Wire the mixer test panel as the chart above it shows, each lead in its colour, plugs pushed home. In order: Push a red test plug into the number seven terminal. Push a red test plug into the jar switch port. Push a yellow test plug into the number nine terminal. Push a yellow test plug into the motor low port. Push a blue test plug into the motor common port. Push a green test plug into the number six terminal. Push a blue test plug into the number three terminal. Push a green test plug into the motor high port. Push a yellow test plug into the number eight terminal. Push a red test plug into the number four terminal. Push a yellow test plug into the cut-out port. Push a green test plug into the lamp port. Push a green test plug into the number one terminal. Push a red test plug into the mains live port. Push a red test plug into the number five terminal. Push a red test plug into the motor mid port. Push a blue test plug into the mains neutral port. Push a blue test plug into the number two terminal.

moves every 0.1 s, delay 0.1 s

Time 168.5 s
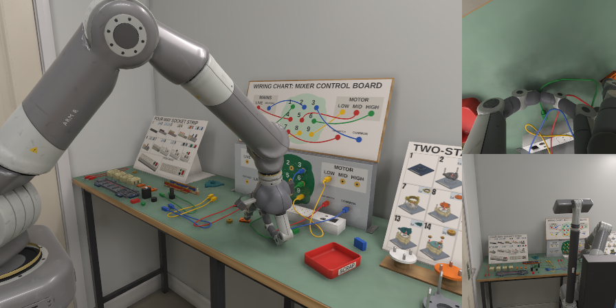C513 R527601435512598519465487593000t500491658i530615665m500509661r470616664e454477374

R486501483i500492505r500492505
R486501484500501501500i500492505r500492505
R490501488i500492505r500492505
Ri500492505r500492505
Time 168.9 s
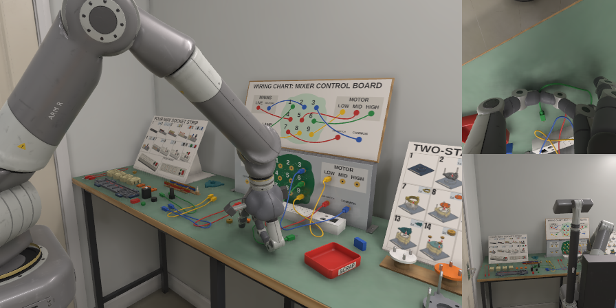C513 R522602429512598519467486593000t500491658i530606670m500509661r470607670e450474370

Ri500492504r500492504
Ri500494503r500492504
Ri500495502r500494503
Ri500496502r500496502
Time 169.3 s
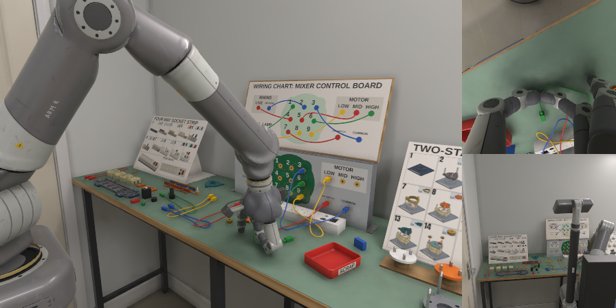C513 R522602428511598519467486593000t500491658i530598675m500509661r470598675e450474370

hold
hold
Rt500505497i500502499m500491495r500502499
Rt500499498i500513493m500498497r500513493
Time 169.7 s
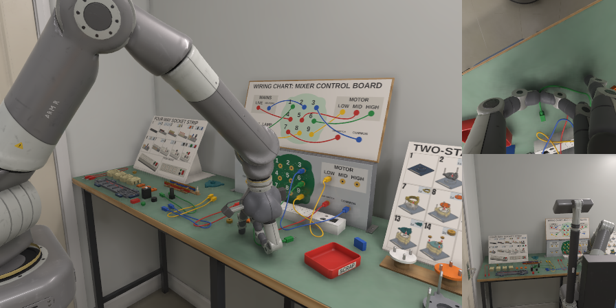C513 R522602428511598519467486593000t500491658i530596676m500509661r470596676e450474370

Rt500491500i500517491m500506499r500517491
Rt500488500i500521487m500509500r500522487
Ri500517488m500509501r500518487
Ri500513490r500513490
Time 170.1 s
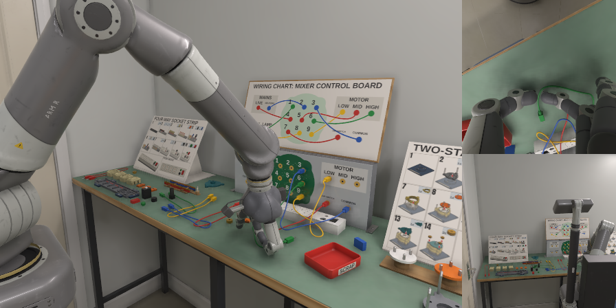C513 R522602428511598519467486593013t500481658i530619662m500517660r470620661e450474370

Ri500508493
Rt500499500
hold
Ri500504496
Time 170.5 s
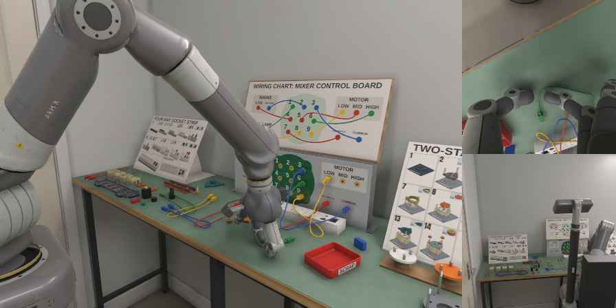C513 R522602428511598519467486593016t500479658i530621660m500519660r470625657e450474370

R500498500500497499500i500503497
R500494500500491499500
R500492499501486499500
R501494499501483499500
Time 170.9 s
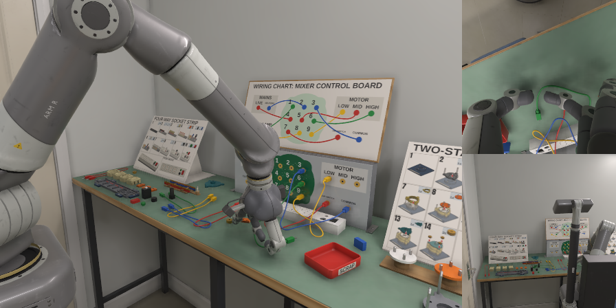C513 R522599428510597521452486587016t500479658i530620661m500519660r470625657e450474368

R502496500501482499500i500503497
R502497501501482499500
R501497500500482500500
R501497500501482500500i500503497
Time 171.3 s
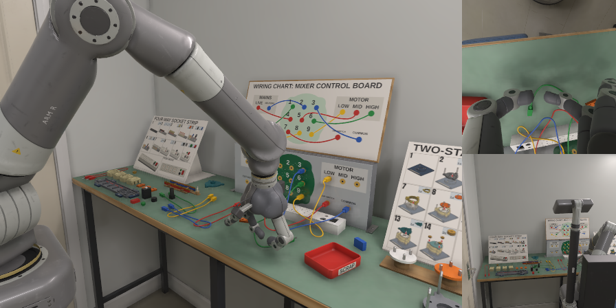C513 R522598428505597523432486572016t500479658i530619662m500519660r470625657e453476363

R501498500501482499500i500503497
R501499499501482499500i500506494
R501498500501483500500
R501499501501483500500
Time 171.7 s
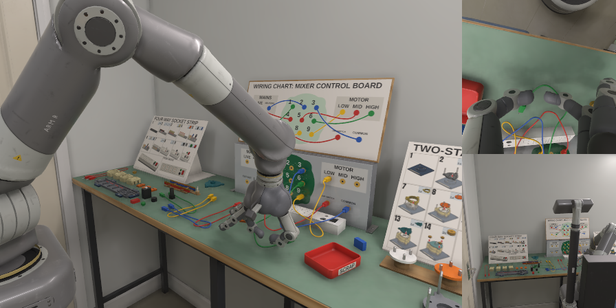C513 R522597428499597525414486550016t500479658i530618663m500519660r470625657e456480358

R502499500501482500500
R501499500501482500500
R501498500501482500500
R501498501501482500500
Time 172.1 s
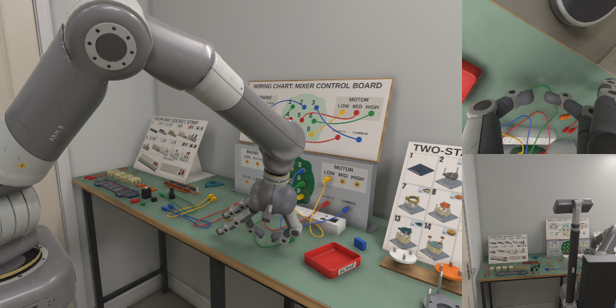C513 R523596428492596526404486523016t500479658i530619662m500519660r470625657e460484356

R502499501501483500500
R501500500501483500500
R500499500501482500500
R501499501501482500500e512516493
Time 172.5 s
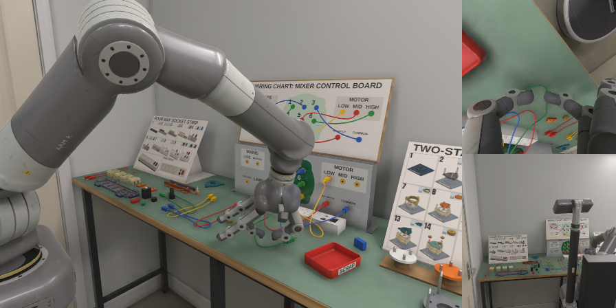C513 R523596429485596524401486492016t500479658i530619662m500519660r470625657e464488354

R501500501501484501500e515523486
R501500500501488501500e516527480
R500500501501491500500e517532476
R500500501500491500500e519542474
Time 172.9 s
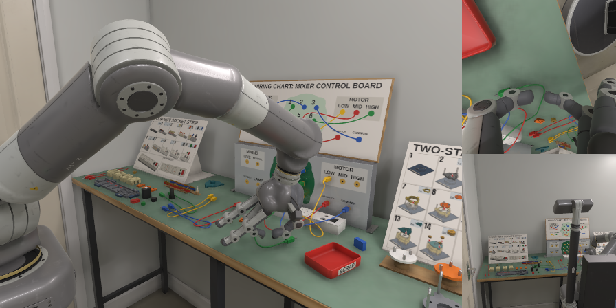C513 R523596429480595522404486475016t500479658i530619662m500519660r470625657e471500346

R501500500500492501500e521553474
R502500500500494500500e520558476
R501500500500497500500e513541486
R500500500e505518495
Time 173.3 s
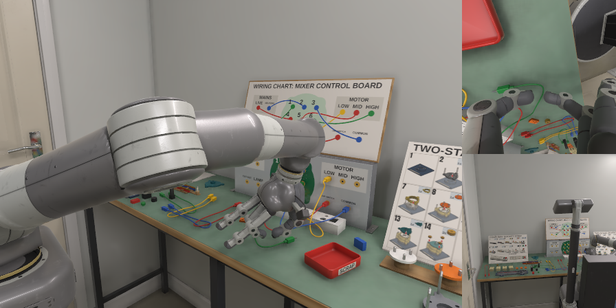C513 R524595428478595521407486466016t500479658i530619662m500519660r470625657e479521336

Re501503500
hold
hold
R502498501502508500500
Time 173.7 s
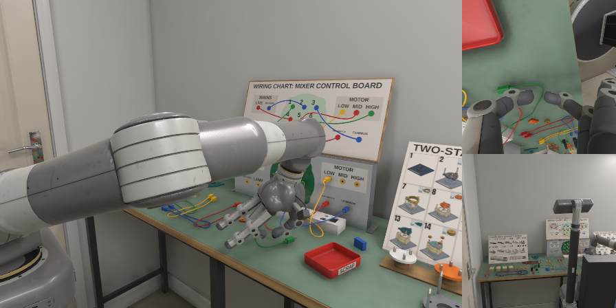C513 R524595429478595521406486468016t500479658i530619662m500519660r470625657e479522336

R504496501503515501500
R504496501504518501500
R504497502504518501500
R504497501504518500500e494509483
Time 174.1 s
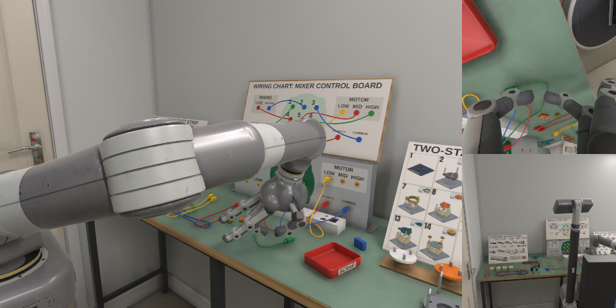C513 R526594430483594530402485491016t500479658i530619662m500519660r470625657e477524330

R504497501505517500500
R504498501505517500500
R503498502504518500500
R503498502504518499500
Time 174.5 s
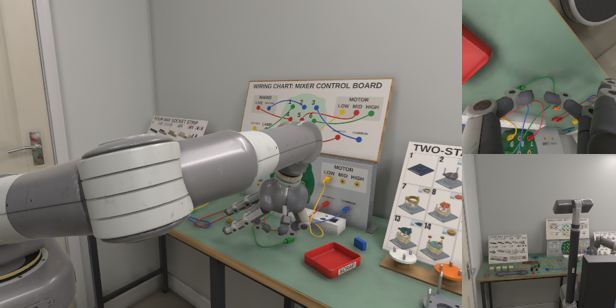C513 R528593431494591540403485521016t500479658i530619662m500519660r470625657e474527324

R504499502504517499500
R504499502504517499500e493506486
R503499502504518498500
R503500502504518498500
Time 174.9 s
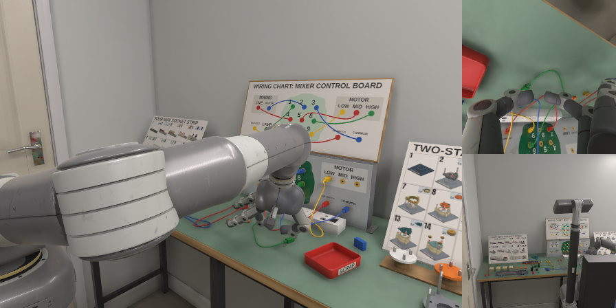C513 R530593432506589545411485542016t500479658i530619662m500519660r470625657e471528318

R503500502504517498500
R503501502504517498500
R503501501503518498500e494497494
R503501502503518497500
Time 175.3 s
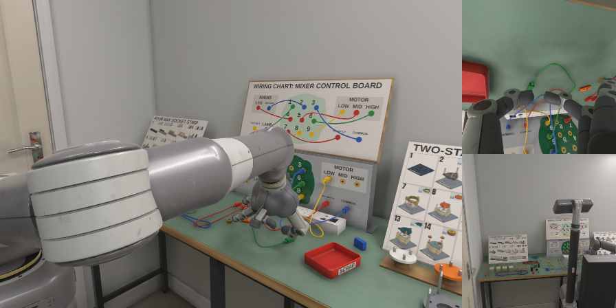C513 R531593432521586546425484564016t500479658i530619662m500519660r470625657e468526315

R504501503503517497500
R503501503503517497500
R503502503503516497500e499491503
R502501501501510498500
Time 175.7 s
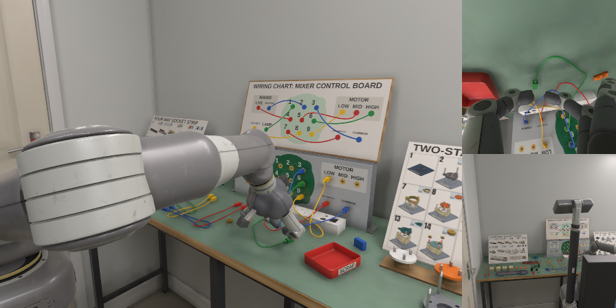C513 R533593434537583542444484581016t500479658i530619662m500519660r470625657e467522316

hold
hold
hold
Re497487504
Re493471510
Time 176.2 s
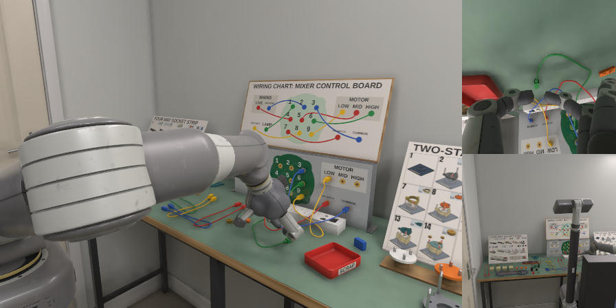C513 R534593434538583541446484583016t500479658i530619662m500519660r470625657e467519317

R499500501e490463514
Re490464516
Re490467517
R500500499e489468518
